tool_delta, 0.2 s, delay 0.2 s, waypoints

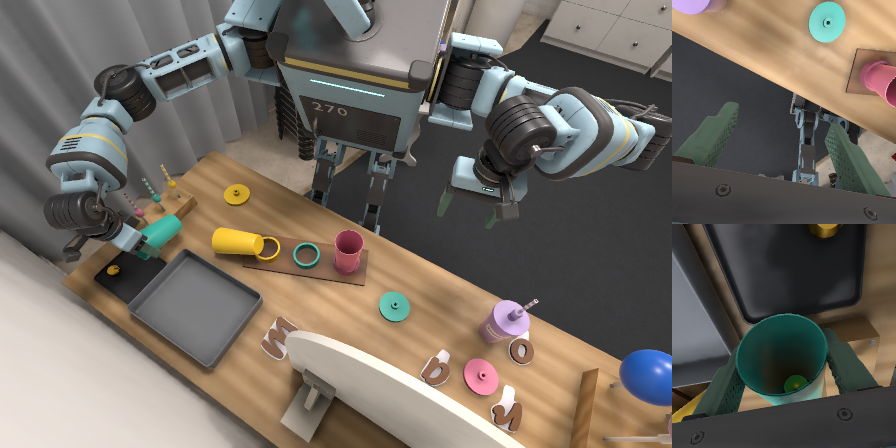R -438 740 405, 13 97 19, -86 2 50, 64. L 267 523 365, 1 100 0, -96 1 28, 80. Base. Camera 814, 3 84 54, 100 -4 0

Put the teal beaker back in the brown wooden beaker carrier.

R473476430510520478495 L500500500499500500500 B501500500
